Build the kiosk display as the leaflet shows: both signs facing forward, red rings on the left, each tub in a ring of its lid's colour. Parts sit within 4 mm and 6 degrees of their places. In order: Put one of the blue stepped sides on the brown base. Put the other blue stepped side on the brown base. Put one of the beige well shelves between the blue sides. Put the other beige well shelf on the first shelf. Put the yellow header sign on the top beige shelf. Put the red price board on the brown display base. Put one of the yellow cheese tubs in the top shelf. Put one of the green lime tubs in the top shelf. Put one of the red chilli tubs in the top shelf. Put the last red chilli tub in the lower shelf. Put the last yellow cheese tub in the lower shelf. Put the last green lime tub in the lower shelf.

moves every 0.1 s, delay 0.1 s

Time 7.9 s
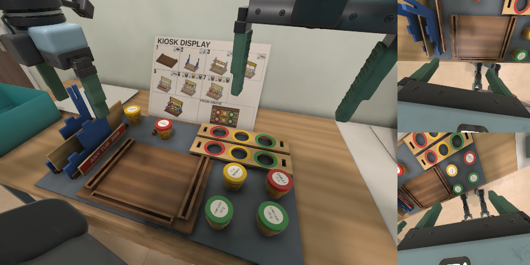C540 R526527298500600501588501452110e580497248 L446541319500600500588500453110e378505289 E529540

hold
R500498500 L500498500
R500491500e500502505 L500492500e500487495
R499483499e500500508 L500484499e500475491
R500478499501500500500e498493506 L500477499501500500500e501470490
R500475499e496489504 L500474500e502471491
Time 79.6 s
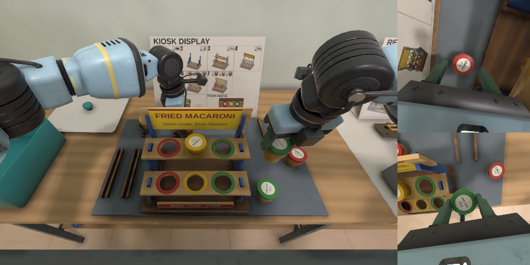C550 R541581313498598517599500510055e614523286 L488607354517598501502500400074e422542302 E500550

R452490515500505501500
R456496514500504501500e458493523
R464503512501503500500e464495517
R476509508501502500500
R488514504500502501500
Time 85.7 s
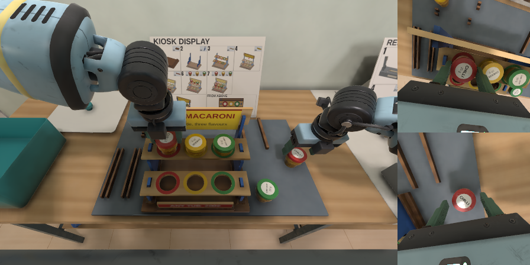C550 R577614327499598518600501501074e634541268 L480591320499598518600500503055e408516293 E500550

R500506500 L500509500
R500503500 L500505500
hold
hold
R500500500500500500460 L500502500500500500510
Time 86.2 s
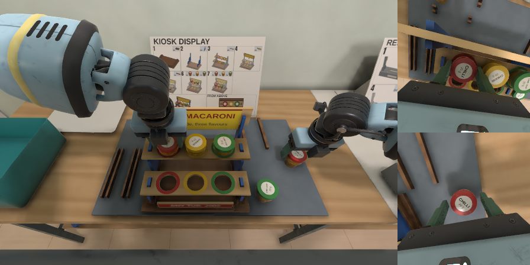C550 R576617327499598518600501501074e634542269 L480594320499598518600500503055e408517294 E500550

R500500500500500500460 L500502500500500500508
R500500500500500500460
R500499500500500500460
R500498500500500500490 L500497500
R499489500500500500490 L500488500
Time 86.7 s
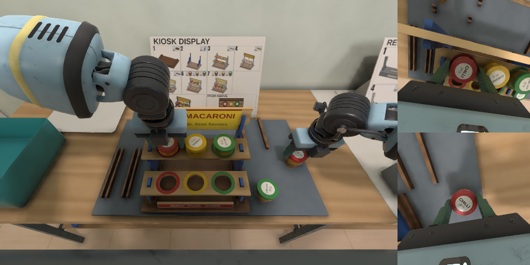C550 R576617327499598518600501501055e634542269 L480594320499598518600500503063e408517294 E500550

R498478499500500500490 L500476500e498486494
R494464498e500484499 L499463501e497478490
R488455496 L498454502500500500511
R479453494 L496450506500501500500
R471457493 L493453511500503500500
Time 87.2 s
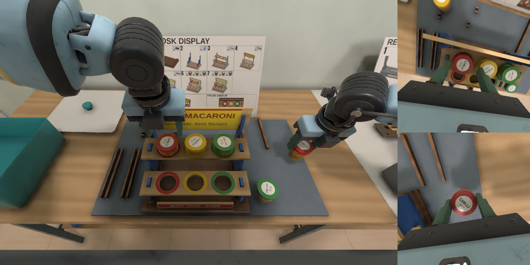C550 R573600326499598518600501501055e633534269 L479576320500598519600500503074e406507289 E500550

R464462492 L489461518500504500500
R459467490e480478521 L485472523500505500500
R455473489 L481487529500505500500
R453477488 L479501535500505500500e494508501
R451482488 L477516537500505501500
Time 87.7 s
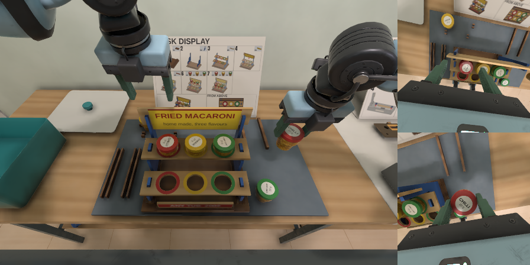C550 R551581320499598518600500501055e621524281 L471561332502598518600499494074e402507287 E500550

R450483488 L477524537500505501500
R449485488e460482524 L478530535500505500500
R449488487e458483522 L479533533500506500500
R449491487e454485520 L481536531500506500500
R448493487 L483538529501505500500
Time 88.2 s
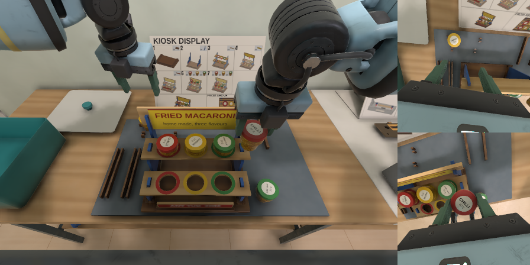C550 R524573312500598517600500501055e599515293 L459575351503598517599500484074e401519291 E500550

R448497487 L485542525501505500500
R448498487 L487542522501505500500e504521507
R448505487 L490545516500503500500
R449511488 L494544512
R454522489 L497537506
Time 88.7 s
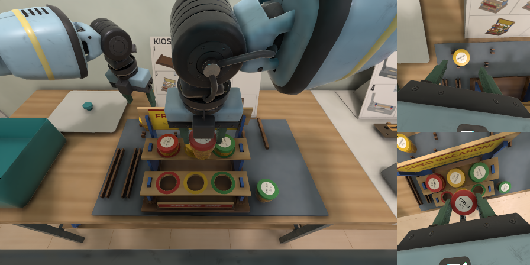C550 R496574305500599517600500501055e570513300 L452599363504598517597500476074e403533295 E500550

R459530490 L499523503
R470539492e467516505 L500511500
R481543495
R491537498
R497525499
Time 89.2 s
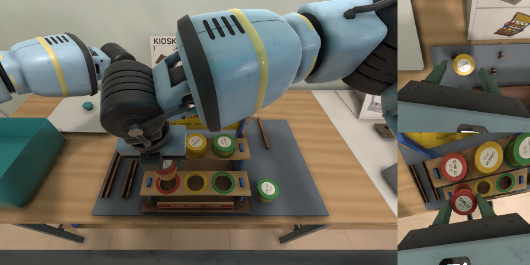C550 R479592300500599517600500501055e554522302 L451607364504598517597500477074e403536295 E500550

R500513500
hold
hold
hold
R500507500 L501505501500501500500
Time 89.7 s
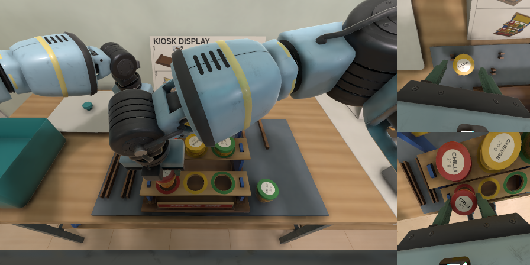C550 R479597300499599517600500501055e554524302 L451607364504598517597500477074e403536295 E500550

R499515500501500500500 L501511501
R499520500 L501514501e504503502
R500521500 L500513500e502504501
R500518499 L500511500e501506501
R500513500 L499511500e501506501
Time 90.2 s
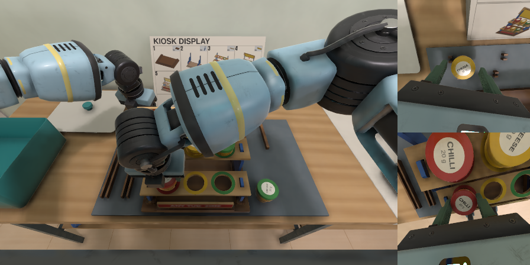C550 R479607300499598518600500501055e552529303 L452613364504598517597500476074e404539296 E500550

R500508500 L500506500
R500505500 L500503500
hold
L500501500
R500503500500500501510 L500500500500500500460
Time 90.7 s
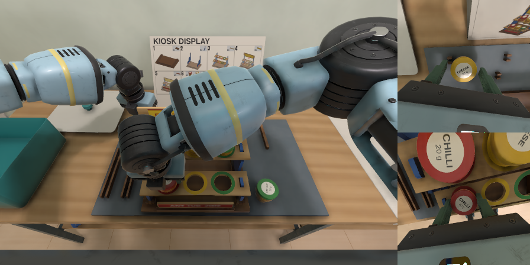C550 R479608300500598518600500501055e551530303 L452615365504598517597500476074e405539296 E500550

R500503500500500501508 L500500500500500500460
L500500500500500500460
R500500500 L500499500500500500460
R500498500 L500498500500500500490
R500488500 L500489500500500500490
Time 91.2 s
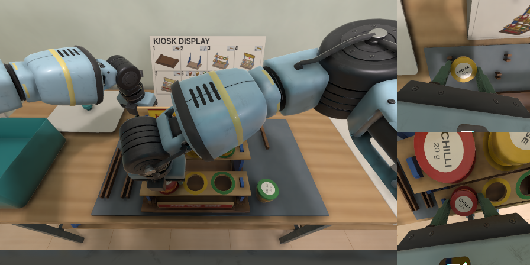C550 R479609300499598518600501501063e552530303 L452615364504598517597500476055e405539296 E500550

R501476500 L500477500500500500490
R506465500 L500461499
R514460499500499499511 L501451497e496473495
R524466499499495499500 L503446496500499500500
R535478498498491500500 L505446494
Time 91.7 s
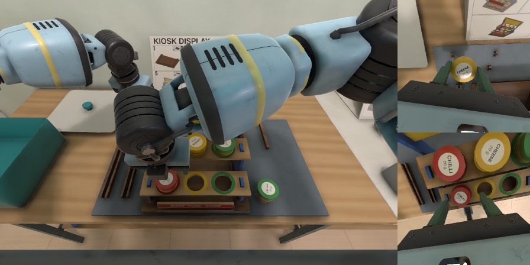C550 R484592300499598518600500504074e560521302 L452594364504598518597500476055e403529294 E500550

R544491498496487500500 L506447492499498500500
R549500498496484499500e553501495 L508447489500497500500e502472494
R551509497496482499500e554505492 L511448485500496500500e503471493
R550513497496482499500 L514450480500496500500e503473492
R549516497496483498500 L518456475499496500500e504475492
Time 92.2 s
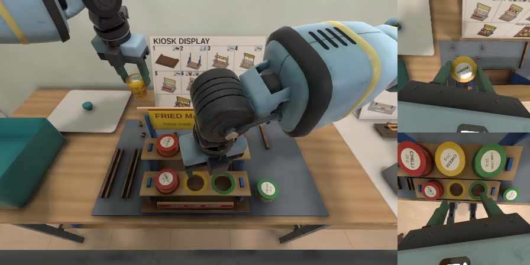C550 R510592299495599510594501533074e589522299 L457566356504598518598500482055e403514290 E500550

R549518497496483497500 L522461470499496500500
R549519497496483497500 L526471464500496500500
R549519497496483498500 L529479460500496500500
R547519498497483498500 L531488457499496500500e508483494
R543520498497484497500 L532497456499496500500e511484496
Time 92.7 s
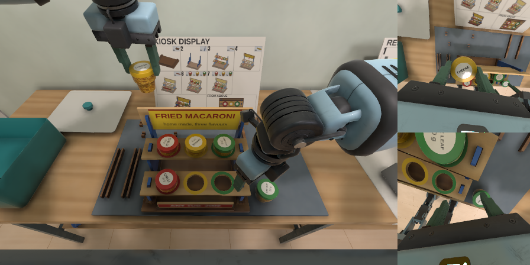C550 R536603298496600502579501562074e614531288 L472551336502598518599500489055e405503286 E500550

R532517498498488497500 L532505456500496500500e512488498
R520513499499492498500 L532510457500496500500e515490500
R509508500499496499500 L530519459499496500500e517494503
L529524461499496500500e519495505
R500500500 L525533465499496499500e520500507
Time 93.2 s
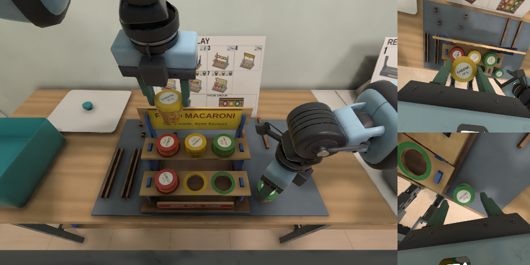C550 R546608298499600500570501572074e621534283 L489559314500598518600501497055e414498287 E500550

L522540470500497499500
L517546476500497500500
L513548482
L508551488e519517513
L505550493500499499500
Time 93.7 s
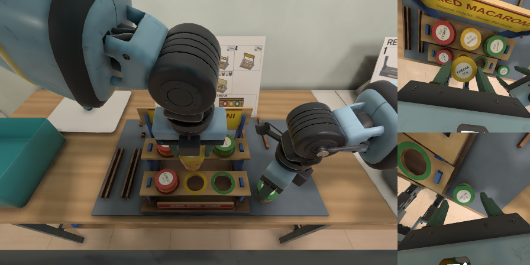C550 R546608298499600500570501572074e621534283 L498584302499598518600501502055e426504293 E500550

L502539496
L501527498
L500513500500501500500
hold
hold
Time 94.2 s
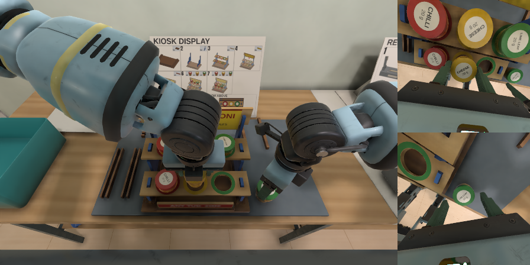C550 R546608298499600500570501572074e621534283 L498596301500598518600500502055e429511297 E500550

hold
hold
R500505500 L500505500501500500500
R500511501 L500511500503500500500
R500514501 L500516500
R499514500 L500519500e507506503
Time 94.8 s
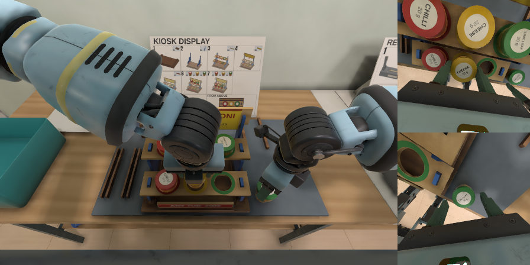C550 R546612298499600500570501571074e620536284 L498601301499598521600500502055e430512298 E500550

R499512500 L500518500e507507503
R500510500 L500513500
R500506500 L500508500
R500504500 L499505500
hold
